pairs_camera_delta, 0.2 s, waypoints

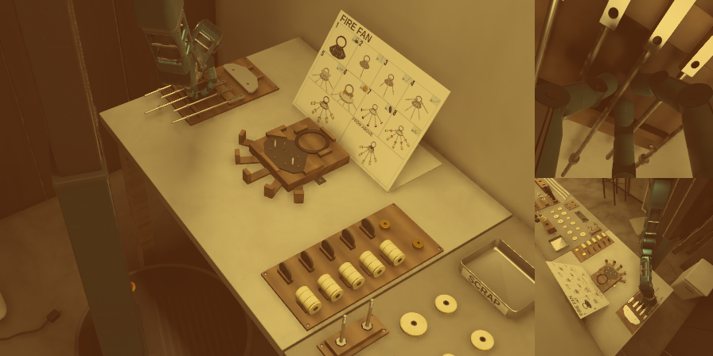R -200 -249 2054, -1 70 71, 56 59 -58, 15, tips 0 -16 153, 14 8 152, -14 8 152. Base. Camera 1324, 1 -70 -71

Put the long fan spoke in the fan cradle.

position x=+0 y=+0 z=+0 grip=-15 thumb thumb_x=+0 thumb_y=+8 thumb_z=-1 index index_x=-2 index_y=-1 index_z=+0 middle middle_x=+2 middle_y=-1 middle_z=+0 | base forward=+0 left=+0 turn_left=+0.0
